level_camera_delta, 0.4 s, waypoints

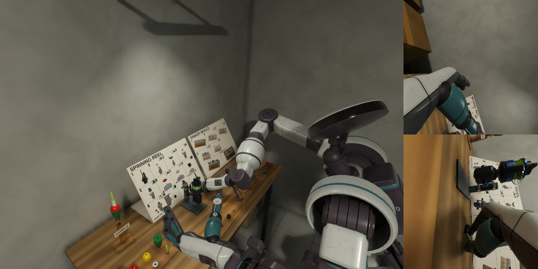R 31 798 1010, -17 66 73, -98 -13 -12, 6, tips 20 39 153, 24 77 155, 9 54 93. L -33 408 436, -14 -12 98, 97 -24 11, 119, tips 21 14 152, 30 -130 154, 6 -130 154. Base. Camera 817, -1 41 91, 100 3 0

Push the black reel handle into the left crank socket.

R500502500499499500494t502506500i501494500m500500499 L499500500500500501500t500500500i500500500m500500500 B500500500
